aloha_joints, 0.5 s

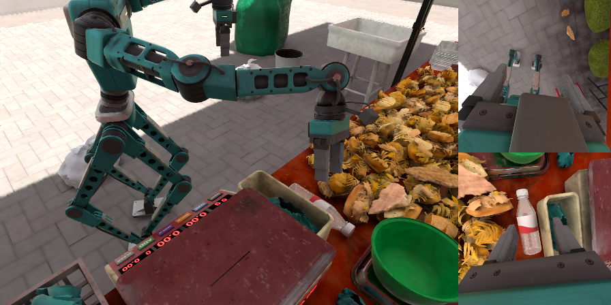R joints 77 41 -55 32 38 -90 -141, 568 -582 854, -1 -42 -91, -80 -54 26, 61. L joints 103 7 -85 88 102 -97 82, 408 -40 971, 0 0 -100, 0 -100 0, 94. Torso joints 101. Camera 259 -1013 1289, 14 77 -62, 98 -17 0
[1.791, 0.128, -1.477, 1.529, 1.787, -1.699, 1.427, 1.00, 1.344, 0.711, -0.955, 0.560, 0.659, -1.568, -2.455, 0.65, 0.101]

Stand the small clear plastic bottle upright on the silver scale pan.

[1.802, 0.126, -1.470, 1.521, 1.796, -1.709, 1.424, 1.00, 1.355, 0.712, -0.953, 0.563, 0.656, -1.580, -2.460, 0.65, 0.055]
